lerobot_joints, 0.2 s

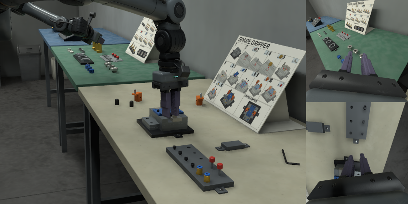R joints 103 59 -118 85 -74 5 10, 509 -468 102, 2 -5 -100, -97 -26 0, 21. L joints 49 76 -78 124 18 -95 -108, 497 476 190, 57 72 -38, 66 -69 -32, 29. Torso joints 437. Base. Camera 91 -1489 455, 32 90 -28, 94 -33 2
{"right_j1.pos": 103.0, "right_j2.pos": 59.2, "right_j3.pos": -117.8, "right_j4.pos": 84.6, "right_j5.pos": -74.4, "right_j6.pos": 4.8, "right_j7.pos": 9.7, "right_grip.pos": 22, "left_j1.pos": 49.5, "left_j2.pos": 76.3, "left_j3.pos": -77.5, "left_j4.pos": 124.4, "left_j5.pos": 18.1, "left_j6.pos": -94.7, "left_j7.pos": -108.2, "left_grip.pos": 31, "t1.pos": 436.8, "forward.pos": 0.0, "left.pos": 0.0, "turn_left.pos": 0.0}

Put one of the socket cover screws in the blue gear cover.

{"right_j1.pos": 100.4, "right_j2.pos": 61.0, "right_j3.pos": -117.4, "right_j4.pos": 79.2, "right_j5.pos": -73.3, "right_j6.pos": 6.7, "right_j7.pos": 20.7, "right_grip.pos": 22, "left_j1.pos": 49.5, "left_j2.pos": 76.3, "left_j3.pos": -77.6, "left_j4.pos": 124.4, "left_j5.pos": 18.1, "left_j6.pos": -94.7, "left_j7.pos": -108.1, "left_grip.pos": 31, "t1.pos": 437.1, "forward.pos": 0.0, "left.pos": 0.0, "turn_left.pos": 0.0}
